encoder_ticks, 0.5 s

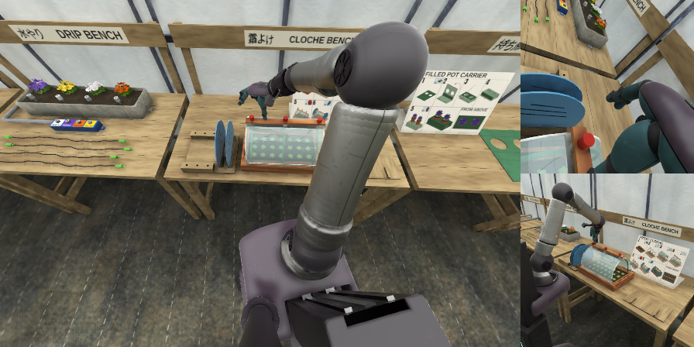R joints 21 26 14 98 57 40 -96, 595 41 275, 15 15 -98, 69 69 21, 96, tips 15 -11 123, 23 105 124, 6 104 126, -10 40 67, -22 39 59. Torso joints 737. Base. Camera 8 139 787, 50 -11 -86, -21 -98 0
2290,2347,2206,3163,2697,2503,958,96,15,-11,123,23,105,124,6,104,126,-10,40,67,-22,39,59,737,0,0,2048

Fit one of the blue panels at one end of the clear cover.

2246,2335,2215,3171,2655,2480,956,77,15,4,125,24,91,125,6,95,126,-10,40,66,-21,39,59,737,0,0,2048
